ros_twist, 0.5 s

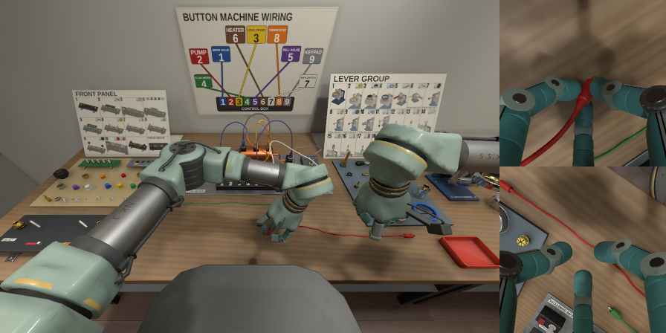R 331 -310 149, 0 -30 -95, -1 95 -30, 24, tips 0 -20 146, 17 10 146, -17 10 147. L 372 -66 36, 0 30 -95, -1 95 30, 10, tips 0 16 145, 10 -5 145, -11 -5 144. Base. Head 0 42. Camera 109 -3 549, 74 0 -68, 0 -100 0

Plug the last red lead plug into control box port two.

right_twist: {linear: {x: 0.041, y: 0.038, z: -0.075}, angular: {x: 0.00, y: 0.00, z: 0.00}}
right_gripper: {position: 0.023}
right_thumb: {thumb_x: 0.000, thumb_y: 0.000, thumb_z: 0.000}
right_index: {index_x: 0.000, index_y: 0.000, index_z: 0.000}
right_middle: {middle_x: 0.000, middle_y: 0.000, middle_z: 0.000}
left_twist: {linear: {x: 0.005, y: 0.209, z: 0.055}, angular: {x: 0.00, y: 0.01, z: 0.00}}
left_gripper: {position: 0.000}
left_thumb: {thumb_x: 0.000, thumb_y: 0.000, thumb_z: 0.000}
left_index: {index_x: -0.004, index_y: 0.000, index_z: -0.001}
left_middle: {middle_x: 0.000, middle_y: 0.000, middle_z: 0.000}
cmd_vel: {linear: {x: 0.000, y: 0.000}, angular: {z: 0.000}}
head: {pan: 0.00, tilt: 0.00}
